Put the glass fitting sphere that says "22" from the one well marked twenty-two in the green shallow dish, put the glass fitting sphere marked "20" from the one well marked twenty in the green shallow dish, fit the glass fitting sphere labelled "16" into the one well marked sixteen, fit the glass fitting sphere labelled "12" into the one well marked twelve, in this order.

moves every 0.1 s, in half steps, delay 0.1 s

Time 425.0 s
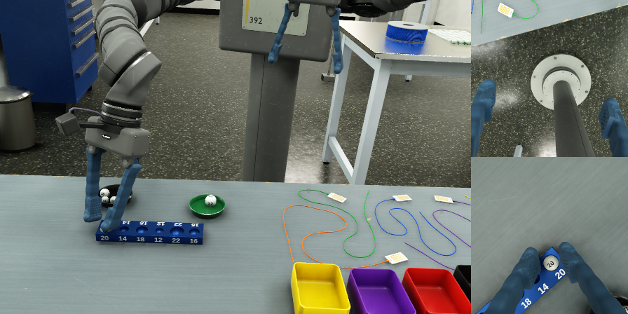C527 R450614394482594471414500551024e441543494 L539563471500600500407500536124e622504469

hold
hold
hold
R500504500500500500490
R500504500500500500490
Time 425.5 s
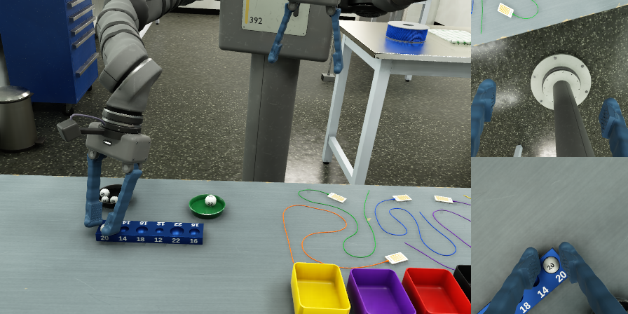C527 R450616394482594470414500551024e441544494 L539563471500600500407500536124e622504469

R500504500500500500490
hold
R498502499500500500497
hold
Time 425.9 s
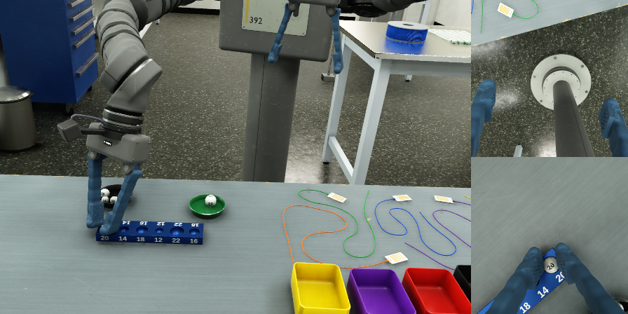C527 R450616394482594470414500551015e441544494 L539563471500600500407500536124e622505469

R500502500500500500497
hold
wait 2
R499496502
R500486500
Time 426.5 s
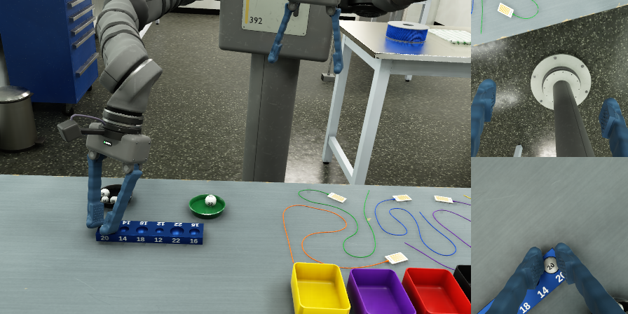C527 R450616394482594470414500551014e441544494 L539563471500600500407500536124e622505469

R503470502504502498500
R514454508505502496500
R538452519510506492500
R563456532514508490500
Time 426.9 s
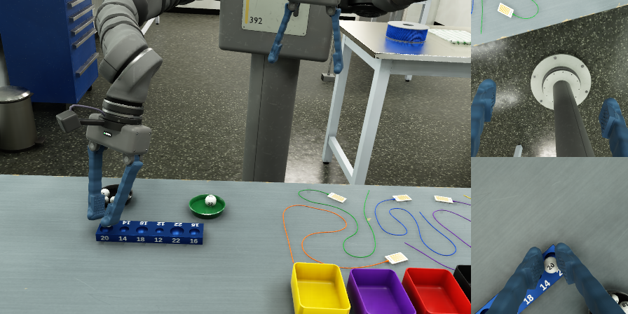C527 R451611395483595472415500552015e441542494 L539563471500600500407500536124e622505469

R588470545519510487500
R603480552520512485500
R611492558523514484500
R586498545518510488500
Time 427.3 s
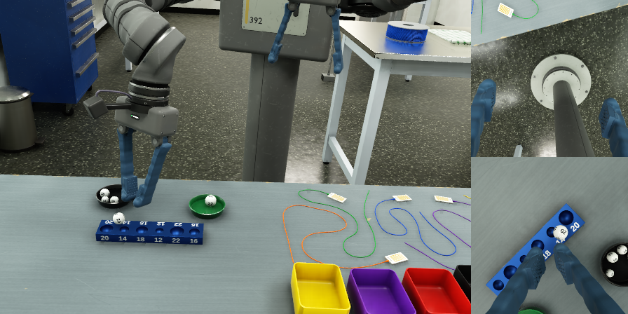C527 R466606402489598483418501557012e444537492 L539563471500600500407500536124e622505469

hold
hold
hold
R502500501
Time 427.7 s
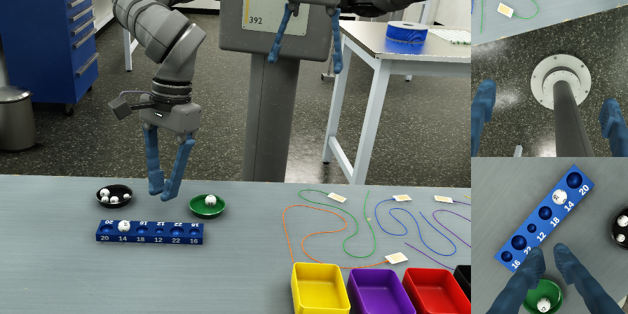C527 R474606407492599489420501560012e447536491 L539563471500600500407500536124e622504469

hold
hold
hold
R482496487495498504516
R462492471489496509500
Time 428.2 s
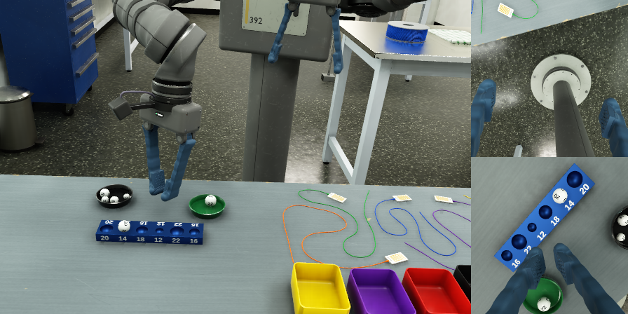C527 R474606407493599489420501560012e447536491 L539563471500600500407500536124e622505469

R436486453481494513500
R421484442476494517500
R422488443477494518500
R439496455481494513500
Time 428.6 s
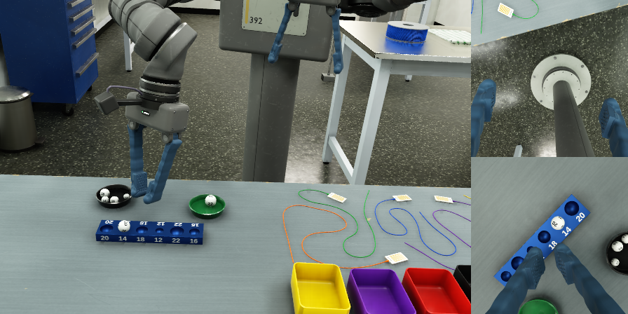C527 R465604401487597480418501558021e446536492 L539563471500600500407500536124e622505469

R465500473489496509500
R482502487
hold
hold
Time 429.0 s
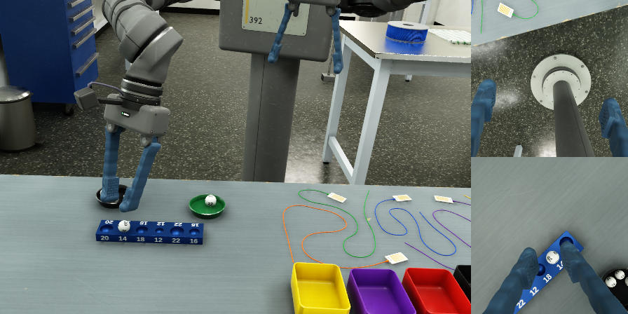C527 R457603395481594472417500556028e444536492 L539563471500600500407500536124e622505469

hold
R500516500
R500530500
R500544500
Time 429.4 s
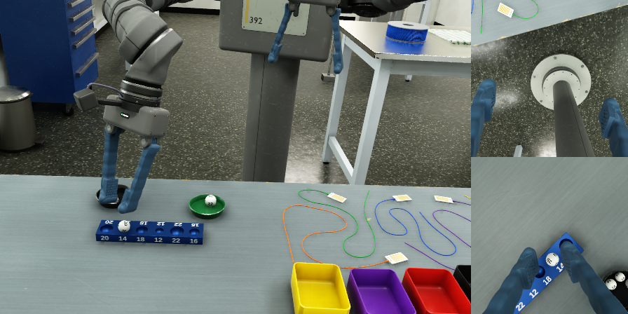C527 R457604394481594472417500556028e444536492 L539563471500600500407500536124e622505469

R500544500
R500540500
R500534500
R501524498
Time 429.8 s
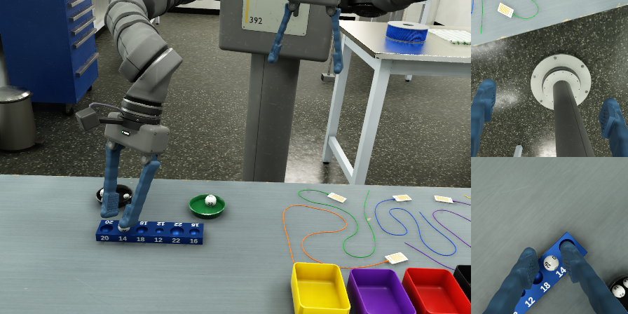C527 R457612394481594472417500556028e445540492 L539563471500600500407500536124e622504469

R500518500
R500510500
hold
hold
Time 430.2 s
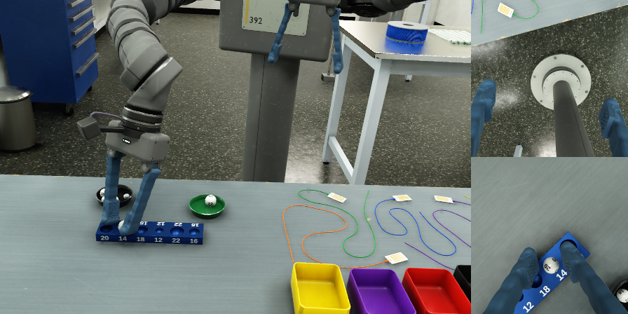C527 R457615394481594472417500556028e446542492 L539563471500600500407500536124e622504469

R500500500500500500485
hold
hold
hold
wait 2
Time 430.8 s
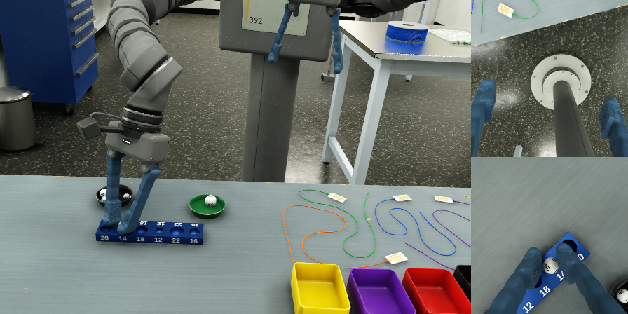C527 R457615394481594472417500556017e446542492 L539563471500600500407500536124e622505469

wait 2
R500490500
R502480501
R508464506
R520454514
R547454530
